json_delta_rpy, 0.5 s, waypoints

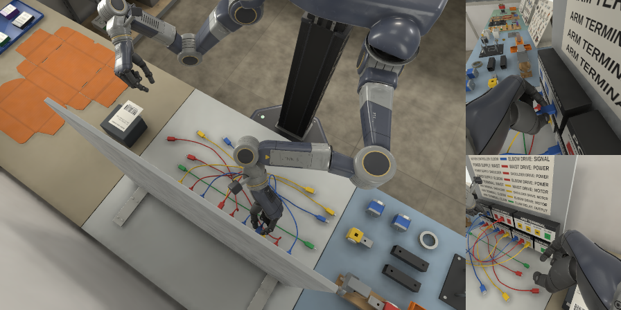R 415 -367 272, -2 62 -79, 96 23 17, 11, tips 15 28 124, 15 66 126, 7 44 74, -10 40 66, -21 39 60. L 599 149 181, 56 2 -83, 2 -100 -1, 1, tips 11 -38 123, 15 -63 125, 7 -45 62, -11 -43 56, -22 -42 51. Base. Camera 738 181 1056, -31 -23 -92, -54 84 -3

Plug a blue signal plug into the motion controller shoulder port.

{"right": {"position": {"x": 0.1, "y": -0.1, "z": -0.1}, "thumb": {"thumb_x": 0.1, "thumb_y": 0.0, "thumb_z": 0.0}, "index": {"index_x": 0.2, "index_y": -0.5, "index_z": -0.5}, "middle": {"middle_x": -0.4, "middle_y": -0.7, "middle_z": -0.4}, "ring": {"ring_x": -0.1, "ring_y": 0.2, "ring_z": -0.4}, "little": {"little_x": 0.2, "little_y": -0.1, "little_z": 0.0}}, "left": {"position": {"x": -2.0, "y": 2.3, "z": 3.1}, "rotation": {"roll": 0.0, "pitch": -0.2, "yaw": -0.2}, "grip": 0.07, "thumb": {"thumb_x": 0.1, "thumb_y": 4.1, "thumb_z": -0.9}, "index": {"index_x": 0.0, "index_y": -3.7, "index_z": 0.0}, "middle": {"middle_x": 0.0, "middle_y": 0.0, "middle_z": -0.1}, "ring": {"ring_x": -0.2, "ring_y": -0.2, "ring_z": -0.5}, "little": {"little_x": 1.0, "little_y": 0.8, "little_z": -0.4}}}
